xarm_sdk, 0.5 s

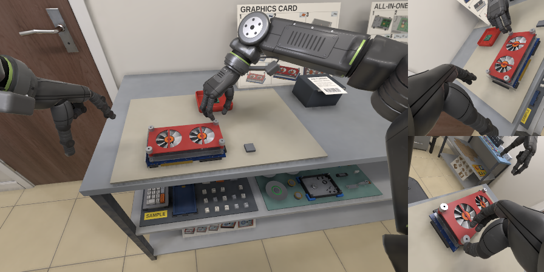R 509 -100 91, -1 0 -100, -34 94 0, 27, tips 12 19 104, 20 59 105, 5 59 105, -9 34 55, -18 33 50. L 399 162 164, 0 0 -100, -91 42 0, 81, tips 13 11 103, 20 -89 104, 5 -90 105, -8 -34 55, -18 -32 50. Base. Camera 135 -10 386, 70 -10 -71, -14 -99 0
right.set_servo_cartesian([508.7, -99.6, 91.3, 180.0, -0.6, -160.4])
right.set_gripper_position(287)
right.move_thumb(12.3, 19.2, 104.3)
right.move_index(20.0, 58.7, 105.3)
right.move_middle(5.4, 59.4, 105.2)
right.move_ring(-8.5, 34.1, 55.5)
right.move_little(-17.9, 32.8, 50.0)
left.set_servo_cartesian([398.9, 161.6, 163.8, -179.9, -0.2, -114.6])
left.set_gripper_position(850)
left.move_thumb(13.0, 10.6, 103.2)
left.move_index(19.9, -89.1, 104.3)
left.move_middle(5.2, -89.9, 105.5)
left.move_ring(-8.3, -33.8, 55.4)
left.move_little(-17.8, -32.3, 49.6)
base.move(0.0, 0.0, 0.0)

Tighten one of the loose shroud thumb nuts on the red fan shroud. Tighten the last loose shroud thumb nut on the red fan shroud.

right.set_servo_cartesian([511.0, -98.0, 88.2, 179.9, -0.1, -158.2])
right.set_gripper_position(216)
right.move_thumb(12.6, 24.1, 103.6)
right.move_index(20.0, 56.0, 104.9)
right.move_middle(5.3, 55.8, 104.3)
right.move_ring(-8.5, 34.2, 54.8)
right.move_little(-18.1, 33.2, 49.5)
left.set_servo_cartesian([397.8, 161.2, 164.4, -179.9, -0.2, -114.6])
left.move_thumb(13.0, 10.9, 103.5)
left.move_index(19.9, -89.3, 104.3)
left.move_middle(5.2, -90.0, 105.5)
left.move_ring(-8.3, -33.9, 54.6)
left.move_little(-17.6, -32.4, 49.5)
